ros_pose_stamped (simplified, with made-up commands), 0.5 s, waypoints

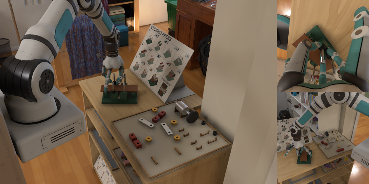R 580 348 80, 0 0 -100, 76 -64 0, 25, tips 0 -20 147, 105 -34 135, 12 16 147, -12 17 147, -107 -35 134. Base. Camera -127 -704 842, 53 64 -55, 77 -64 -1
pose: {position: {x: 0.5800, y: 0.3485, z: 0.0800}, orientation: {x: 0.907, y: 0.421, z: 0.001, w: 0.001}}
gripper: {position: 0.0247}
thumb: {thumb_x: 0.0000, thumb_y: -0.0202, thumb_z: 0.1466}
index: {index_x: 0.1055, index_y: -0.0341, index_z: 0.1350}
middle: {middle_x: 0.0120, middle_y: 0.0161, middle_z: 0.1469}
ring: {ring_x: -0.0124, ring_y: 0.0168, ring_z: 0.1468}
little: {little_x: -0.1075, little_y: -0.0349, little_z: 0.1335}
base: {forward: 0.0000, left: 0.0000, turn_left: 0.000}

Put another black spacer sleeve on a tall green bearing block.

pose: {position: {x: 0.5812, y: 0.3427, z: 0.1340}, orientation: {x: 0.906, y: 0.423, z: 0.001, w: 0.001}}
gripper: {position: 0.0246}
thumb: {thumb_x: 0.0000, thumb_y: -0.0200, thumb_z: 0.1467}
index: {index_x: 0.1124, index_y: -0.0367, index_z: 0.1299}
middle: {middle_x: 0.0119, middle_y: 0.0158, middle_z: 0.1470}
ring: {ring_x: -0.0120, ring_y: 0.0162, ring_z: 0.1471}
little: {little_x: -0.1112, little_y: -0.0364, little_z: 0.1305}
